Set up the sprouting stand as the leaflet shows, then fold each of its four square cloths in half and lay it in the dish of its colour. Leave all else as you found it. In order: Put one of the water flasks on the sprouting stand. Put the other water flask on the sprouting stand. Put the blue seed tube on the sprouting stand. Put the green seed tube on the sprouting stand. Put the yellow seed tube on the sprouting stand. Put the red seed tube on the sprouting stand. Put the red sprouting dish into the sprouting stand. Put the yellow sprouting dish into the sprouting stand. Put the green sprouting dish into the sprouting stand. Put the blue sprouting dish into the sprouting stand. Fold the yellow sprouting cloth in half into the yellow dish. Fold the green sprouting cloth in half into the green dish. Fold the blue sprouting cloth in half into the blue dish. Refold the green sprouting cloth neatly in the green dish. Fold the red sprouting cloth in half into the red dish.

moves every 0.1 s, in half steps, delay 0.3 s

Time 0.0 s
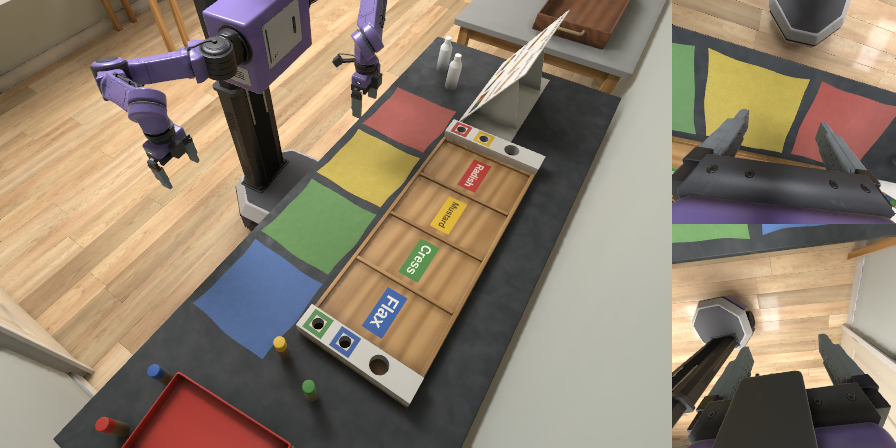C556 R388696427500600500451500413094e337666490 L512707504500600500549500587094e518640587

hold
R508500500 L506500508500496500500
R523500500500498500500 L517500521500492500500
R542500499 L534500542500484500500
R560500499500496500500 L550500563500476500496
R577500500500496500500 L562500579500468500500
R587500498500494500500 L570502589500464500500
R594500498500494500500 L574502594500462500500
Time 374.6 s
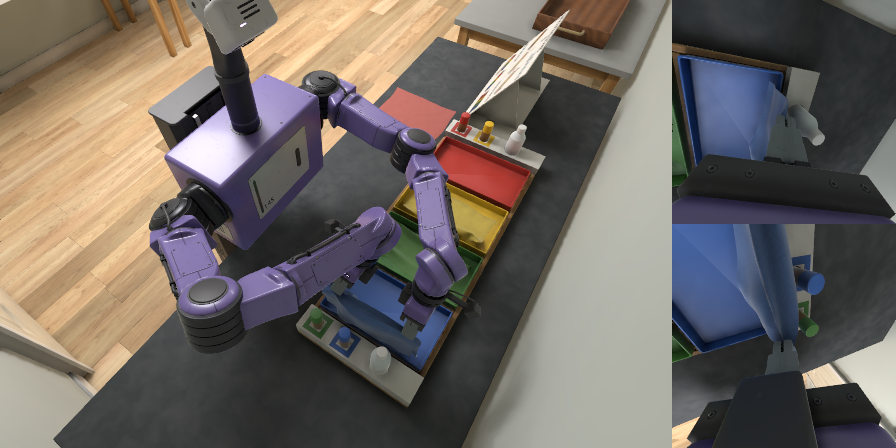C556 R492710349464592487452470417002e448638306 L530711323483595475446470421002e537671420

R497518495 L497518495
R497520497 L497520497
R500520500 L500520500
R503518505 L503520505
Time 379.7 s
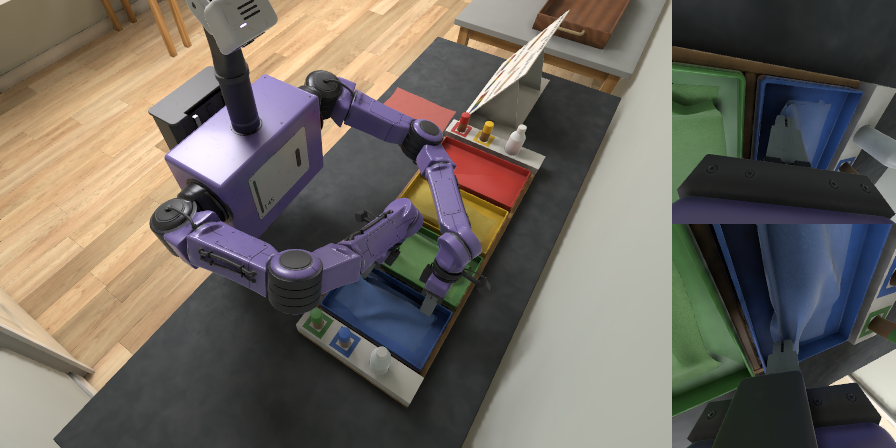C556 R508737373460590482455464418002e475655328 L546737346479593469447463423002e548688446

R499504502
hold
hold
hold
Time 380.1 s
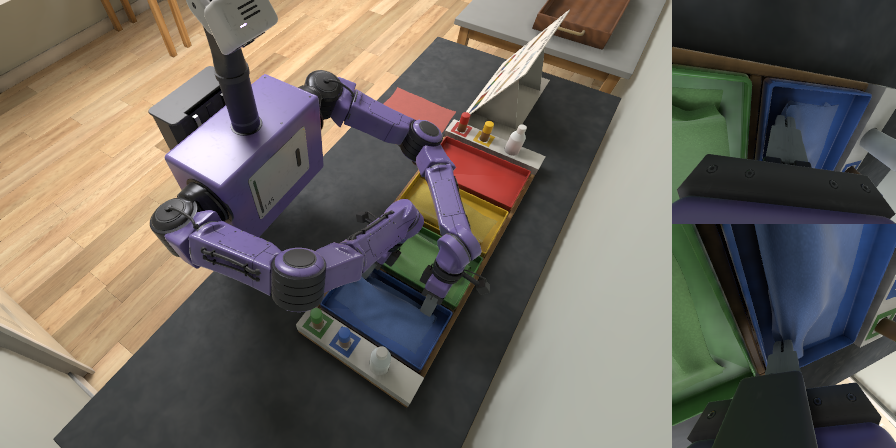C556 R508739374460590482455463418002e476656329 L547739347479593469447463423002e547689447

L500500500
hold
R498500499503500497500 L500500500502500499500
R500498500506500493500e491508481 L500500500505500495500
R500498500509502488500 L500500500510500492500
R500498500511504482500 L500498500515500490500
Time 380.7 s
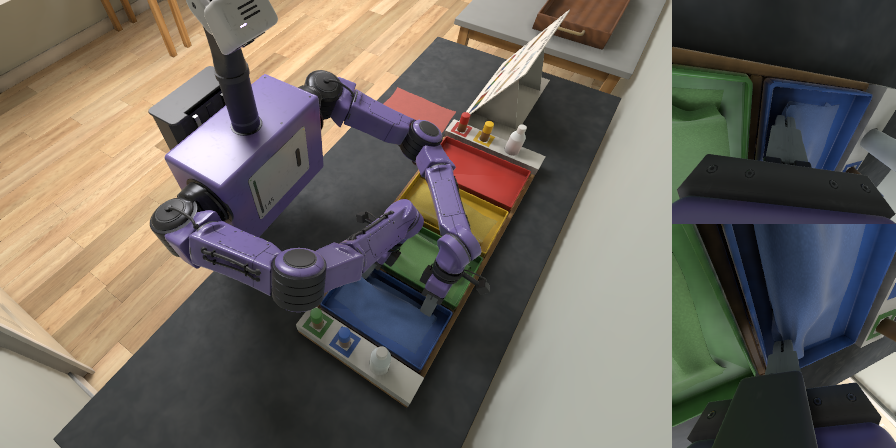C556 R508739374460590482455464418002e476656329 L547739347479593469447463423002e547689447

R500500500514506479500 L499498502518500486500
R500498500514506477500 L499498502523500485500
R499498502517504476500 L499498502523500483500
R499498502517504474500 L501498502523500483500
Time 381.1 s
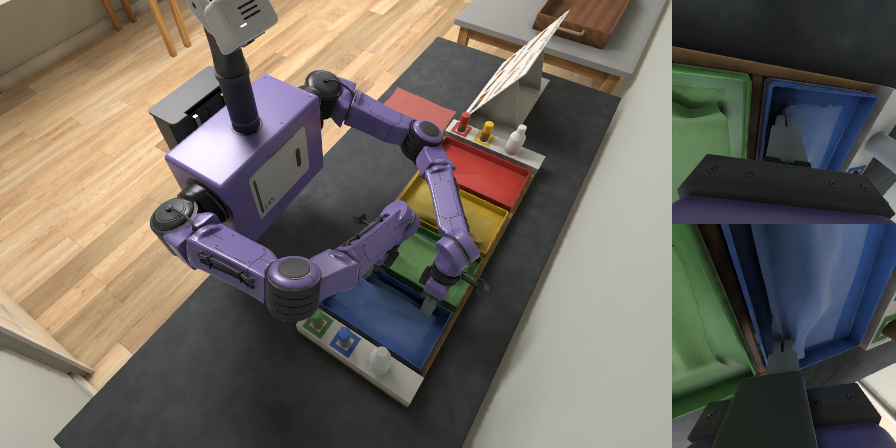C556 R508739374467593486452471417002e474657325 L547739347483595475446469421002e547688445

R499498502517504474500e458512449 L501498502523500483500
R502498501517504474500 L501496502523500483500
R502498501519504474500 L499498502525500482500
R502498501519504474500 L499498502525500482500
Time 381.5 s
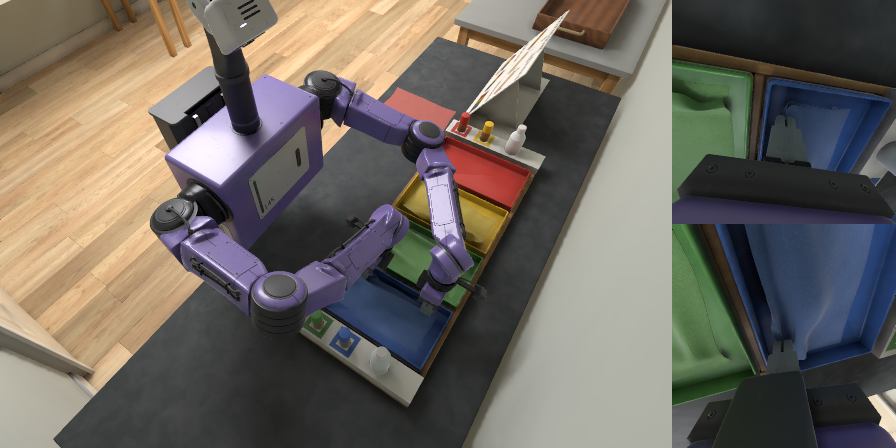C556 R508739374480598496447485417002e468657318 L547739348491599487444484418002e547683439

R500498500517502474500 L500498500525500482500
R500500500517502476500e451524458 L500498500523500483500
R499500502517502476500 L500498500523500485500
R499500502514502479500 L500498500518500486500
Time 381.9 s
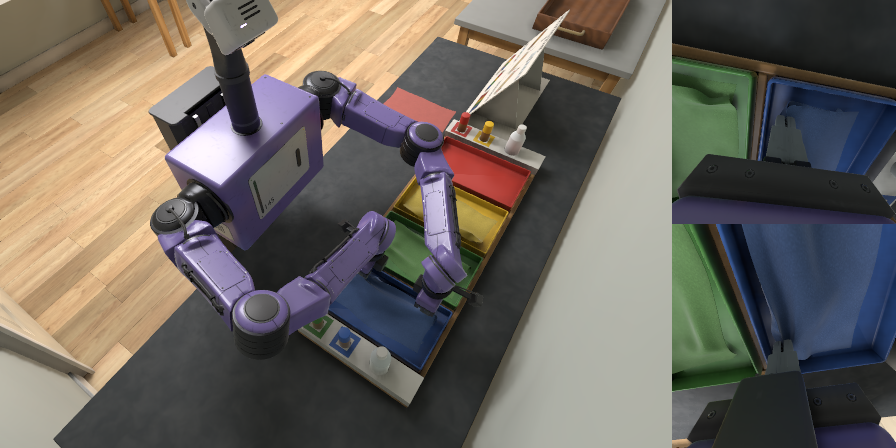C556 R509739374494600506444502417002e461659310 L547739348501600501444501417002e544678432

R500498500511502482500 L499498502515500490500
R500498500507500487500 L499498502513500491500
R502498501506500493500
R499500502503500497500
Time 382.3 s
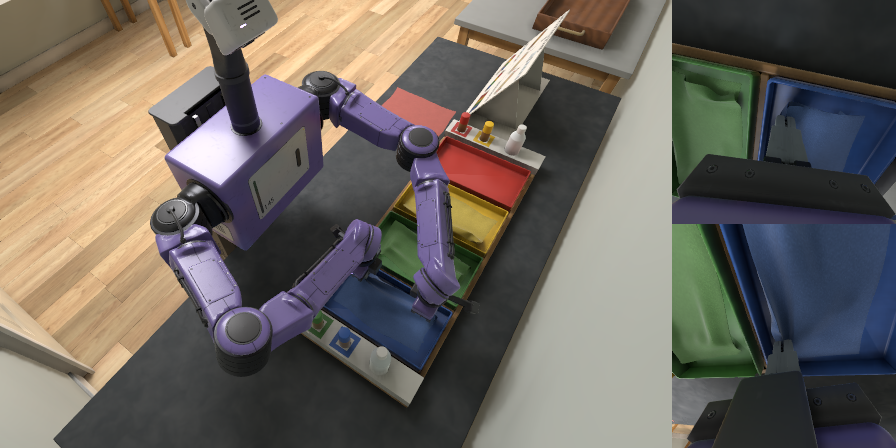C556 R509739374507599515444516418002e454663304 L547739348509599513444515418002e540674425

hold
hold
R500500500
hold
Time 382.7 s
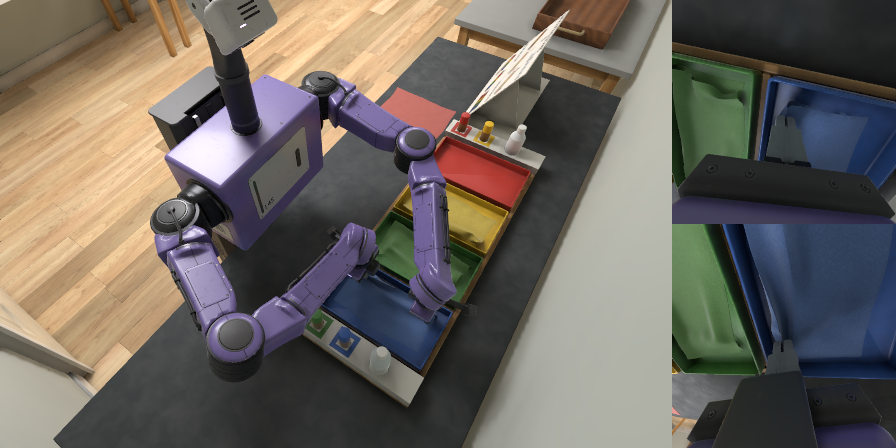C556 R509738374512598517445521419002e451664302 L547738348512598517445521419002e538673422

hold
R500500500500500500513 L500500500500500500513
hold
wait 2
R500498500500500500492 L500498500500500500493
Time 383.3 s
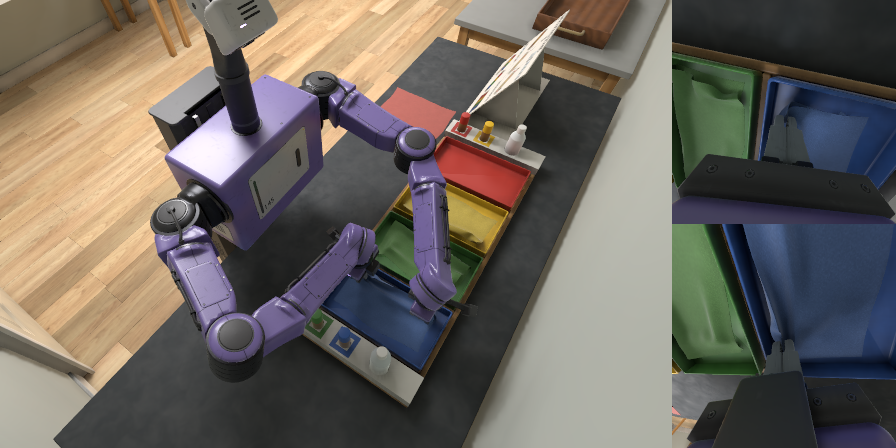C556 R509738374512598517445521419015e450664302 L547738348512598517445521419015e538673422

R500492500 L500492500498500501500
R498484499498500501512 L501486498498500501507
R499476498495500503500 L499476496495500503500
R495468497493502504517e503476503 L498468493495498505515
R491462494490512508500e508466508 L497462489490488506500
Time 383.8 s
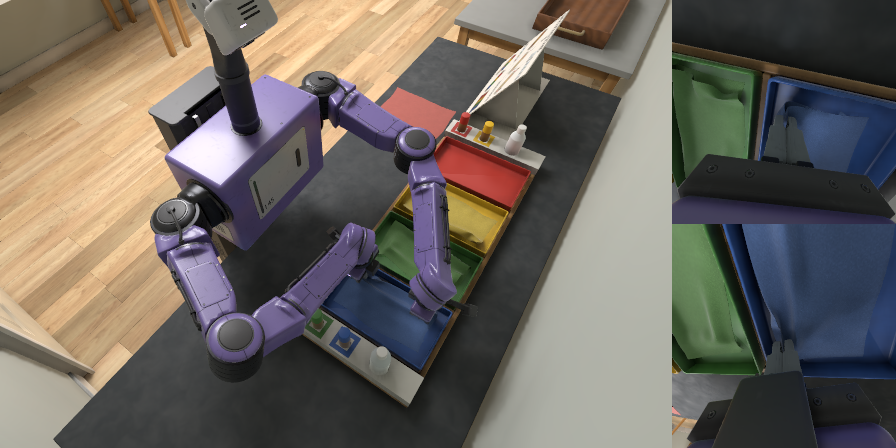C556 R509738374512598517445521419004e450664302 L547738348512598517445520419005e538673422

R487460488487522509504e508458510 L494460484488478507505
R484460483484530512500e509450513 L494460478485470509500
R482464481486534513500 L492464475483466510500
R482472481489540511500 L492472475486462507500
